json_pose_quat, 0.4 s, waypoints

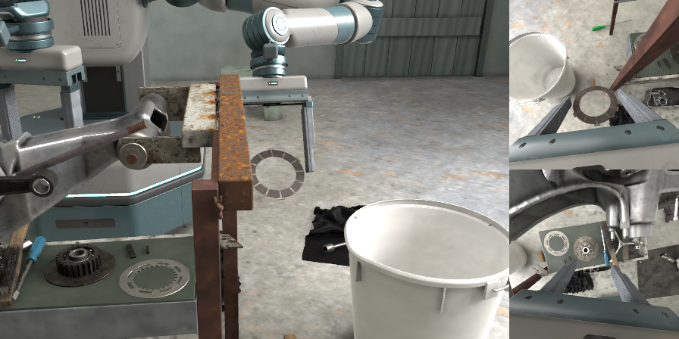R 677 71 415, 0 0 -100, -26 -97 0, 84. L 529 428 334, 44 5 -90, 11 -99 1, 113. Camera 1438 332 701, -93 6 -38, 6 100 0
{"right": {"position": [0.677, 0.071, 0.415], "rotation": [0.001, -0.991, 0.130, 0.000], "gripper": 0.084}, "left": {"position": [0.529, 0.428, 0.334], "rotation": [0.010, -0.972, -0.056, -0.227], "gripper": 0.113}}

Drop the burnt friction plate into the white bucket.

{"left": {"position": [0.606, 0.571, 0.342], "rotation": [0.040, -0.960, -0.171, -0.218], "gripper": 0.100}}
